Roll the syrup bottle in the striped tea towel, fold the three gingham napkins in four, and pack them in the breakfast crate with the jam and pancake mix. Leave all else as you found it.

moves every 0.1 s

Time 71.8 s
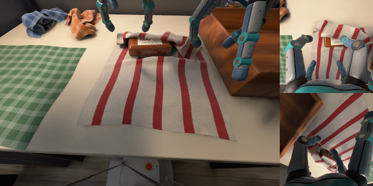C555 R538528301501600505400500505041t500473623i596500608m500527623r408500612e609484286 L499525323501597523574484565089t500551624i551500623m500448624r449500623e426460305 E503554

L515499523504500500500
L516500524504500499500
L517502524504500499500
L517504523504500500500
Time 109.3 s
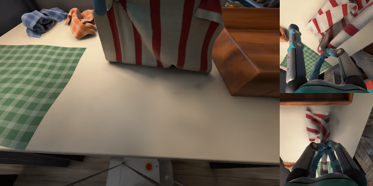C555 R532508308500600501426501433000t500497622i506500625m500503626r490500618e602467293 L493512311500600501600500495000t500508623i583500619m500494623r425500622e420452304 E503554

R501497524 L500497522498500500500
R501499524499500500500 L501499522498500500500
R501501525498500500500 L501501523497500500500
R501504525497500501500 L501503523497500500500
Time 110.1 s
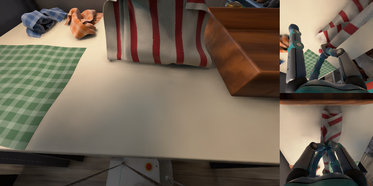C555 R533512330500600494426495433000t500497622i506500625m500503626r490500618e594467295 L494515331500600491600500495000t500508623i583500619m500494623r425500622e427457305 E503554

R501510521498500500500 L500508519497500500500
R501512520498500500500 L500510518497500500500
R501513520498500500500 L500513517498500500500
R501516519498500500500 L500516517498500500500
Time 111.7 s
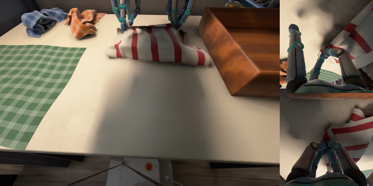C555 R533540350499599483426488434000t500497622i506500625m500503626r490500618e571478297 L494540349499597477600500495000t500508623i583500619m500494623r425500622e455474301 E503554

R500504500 L500504500
R500502499 L500502499500500501500
hold
L500498499500500500500
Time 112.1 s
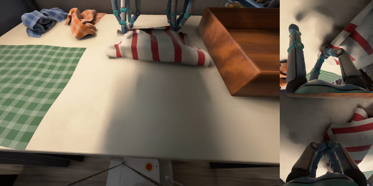C555 R533541350499599483426488434000t500497622i506500625m500503626r490500618e570479296 L494542349498597476600501495000t500508623i583500619m500494623r425500622e458475300 E503554

hold
hold
hold
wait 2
R500499501 L500499501501500500500
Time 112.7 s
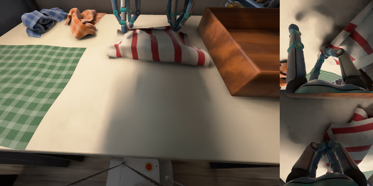C555 R534541350499599483426488434000t500497622i506500625m500503626r490500618e570479296 L494542349499597476600500495000t500508623i583500619m500494623r425500622e458475300 E503554

R500500502501500500500 L500500502502500500500
R500501503502500500500 L500501502503500500500
R501502503502500500500 L499502503504500500500
R501502504502500500500 L500502504504500500500
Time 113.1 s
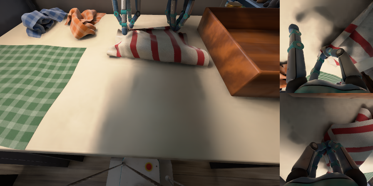C555 R534542352499599485426490434000t500497622i506500625m500503626r490500618e569479296 L494543350499598480600500495000t500508623i583500619m500494623r425500622e456475301 E503554

R501502504503500500500 L499502504504500500500
R500502505 L500502504505500500500
R500502504502500499500 L499503504504500500500
R500501503502500499500 L499502503503500500500
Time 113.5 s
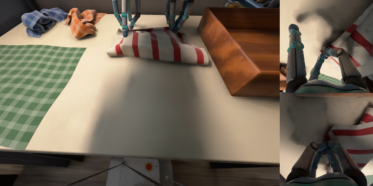C555 R534544354500599489426492433000t500497622i506500625m500503626r490500618e567479296 L494545352499599486600500495000t500508623i583500619m500494623r424500622e454475301 E503554

R501501502502500500500 L500501502503500500500
R501500501
hold
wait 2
Rt500518486i468500472m500466472r517500489 Lt500479485m500528477r499500500
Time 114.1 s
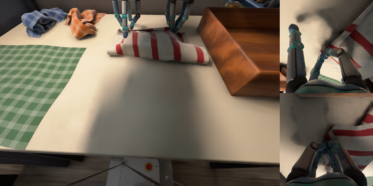C555 R534544354499599490426493433000t500497622i506500625m500503626r490500618e567479296 L494545353499599488600500495000t500508623i583500619m500494623r424500622e453475302 E503554

R501498500t500506494i482500485m500482486r507500496 L499498500t500490492i504500497m500515488r493500497
R501497501501500500500t500486500i507500496m500509497r491500503 L498498500t500509498i509500493m500492498r488500493
R501497501t500479501i521500498m500524498r482500505 L498498500501500500500t500520500i513500489m500478500r488500493
R502497501502501500500t500476502i521500499m500528497r480500505 L498498500502500500500t500522501i513500490m500475501r485500489
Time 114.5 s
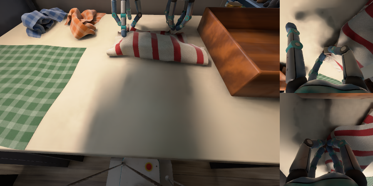C555 R534544355499600491426493433018t500482622i516500622m500513623r481500621e567479296 L494545353499599489600500495021t500519622i589500615m500485621r413500616e452475302 E503554

R501496500i517500501m500522500r486500503 L499497500m500480502
R501497500501500500500t500493501m500511500r494500501 L499497500501500500500t500506500m500491501
R501497500501499500500m500503501 L499497500501500500500t500501500i503500497
R501497500 L498497500t500499500
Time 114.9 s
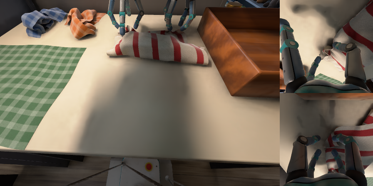C555 R535543356499600493426495433044t500471623i528500623m500529623r471500623e569479296 L493544354499600490600501495045t500530623i595500610m500471623r404500609e450475303 E503554

R501497500501500500500 L499497500501500500500
hold
Li502500498
R500499499
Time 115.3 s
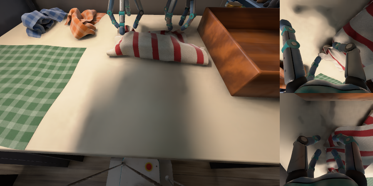C555 R535543356499600493426495433044t500471623i528500623m500529623r471500623e570479296 L493544354499600491600501495045t500529623i593500611m500471623r404500609e450474303 E503554

Li502500498
Rt500498500i503500500m500502500r498500500
R500496499t500489500i511500500m500510500r490500500 L499496500501500499500
R500493500501500500500t500481500i519500500m500519500r481500500 L498492502502500499500i502500498
R500487501503500500500t500475500i525500500m500525500r475500500 L496486504504500500500
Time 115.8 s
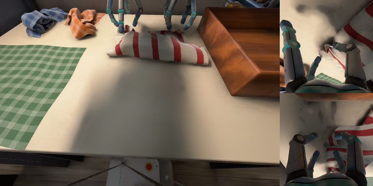C555 R535541356499600494426496433068t500458624i540500623m500540624r460500623e571478296 L492542355500600493600500495045t500529623i592500612m500471623r404500609e448473303 E503554

R499484501504500500500t500473500i528500500m500528500r472500500 L496482505505500500500
R499482501504500499500t500479500i525500500m500525500r475500500 L493480505505500500500i502500498
R497481500504500499500t500486499i517500499m500517499e509487502 L491479503504500500500i504500496
R496481499t500492499e507487501 L488480500
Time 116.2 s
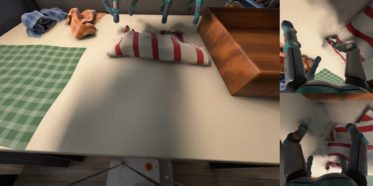C555 R534534357500600500426501433121t500434624i567500624m500567624r432500624e575475297 L489534357500600500600500495045t500529623i592500613m500471623r404500609e441468305 E503554

R496483497e503492501 L487481498501500500500
R494483495t500498500 L485481497
R492484492 L483482496
R491485489 L482482494
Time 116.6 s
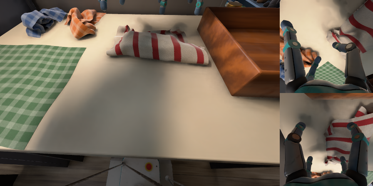C555 R532528355500600500426501433125t500430623i569500623m500569623r431500623e577471298 L482527356500600500600500495045t500529623i592500612m500471623r404500609e432463305 E503554

R490486487 L481483492
R489486485 L479485490
R487487483 L477486489
R486489483 L477488488
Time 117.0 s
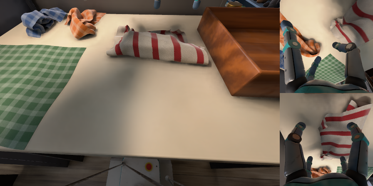C555 R526523348500600500426501433125t500431623i569500623m500569623r431500623e579470298 L473521353500600500600500495045t500529623i592500612m500471623r404500609e420459304 E503554

R487491483 L478489487
R491494486 L482492488
R494495490 L488495491
R496497494 L494497495
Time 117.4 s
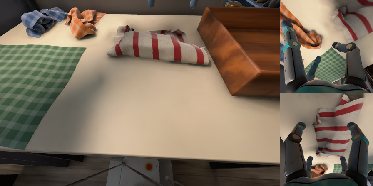C555 R523520344500600500426501433125t500431623i569500623m500569623r431500623e579469298 L466519349500600500600500495045t500529623i592500612m500471623r404500609e411457302 E503554

hold
hold
L500499499
Rt500498500i503500500m500503500r497500500
R498499496t500497500i504500500m500504500r496500500
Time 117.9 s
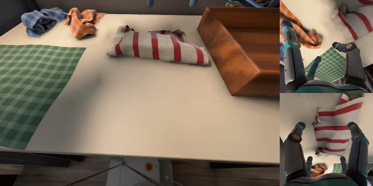C555 R522520343500600500426500433126t500429623i571500623m500571623r429500623e579469298 L466519348500600500600500495045t500529623i592500612m500471623r404500609e410457302 E503554

R495501493500501500500i503500500
R492503489500503500500
R489505485500504500500 L500498499
R488508483500504500500
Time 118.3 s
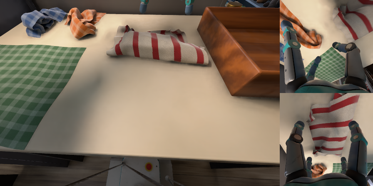C555 R519523338500600500423500436126t500427623i573500623m500573623r427500623e579471298 L466519348500600500600500495045t500529623i592500612m500471623r404500609e410457302 E503554

R488510483500504500500
R489511484500504500500
R490512486500505500500
R492513488500504500500
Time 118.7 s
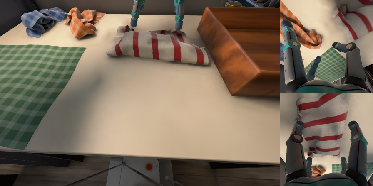C555 R514528332500600500419500442126t500427623i573500623m500573623r427500623e578474297 L466519348500600500600500495045t500529623i592500612m500471623r404500609e410457302 E503554

R494514488500503500500
R495516490500503500500
R496517492
R497515493500502500500
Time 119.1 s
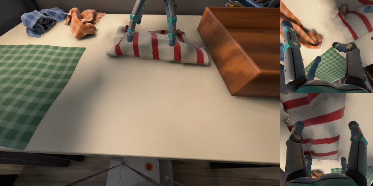C555 R512536329500600500417500445126t500427623i573500623m500573623r427500623e577479296 L466519348500600500600500495045t500529623i592500612m500471623r404500609e410456302 E503554

R499510495
R500505497
hold
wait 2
R500500500
